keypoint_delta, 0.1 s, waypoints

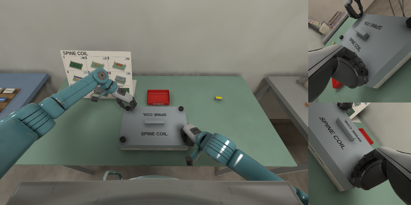R 148 563 205, 1 100 0, -26 0 96, 20, tips 16 29 124, 24 64 125, 6 64 125. L -146 564 384, -2 100 0, -99 -2 12, 20, tips 14 -28 124, 24 -64 125, 6 -63 124. Base. Head 0 53. Camera 667, 0 80 60, 100 0 0

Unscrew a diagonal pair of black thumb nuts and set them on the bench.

R499500501512500524488500472t501516495i499493498m500493497 L499500499524500477483499518t503486497i499508498m499506499 B500501500 E497502
